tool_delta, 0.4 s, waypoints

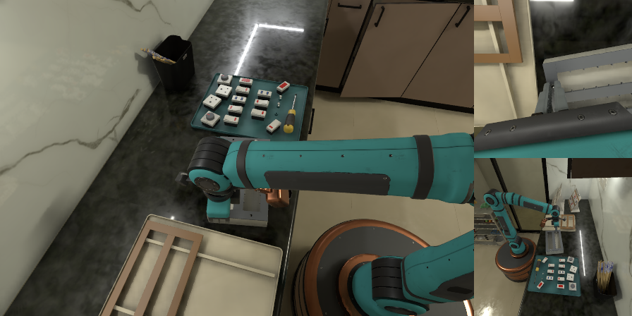R -52 627 269, 1 100 1, 4 -1 100, 8. Base. Camera 692, -2 82 57, 100 3 0

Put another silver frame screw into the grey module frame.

R500500500501500501515 B500500500
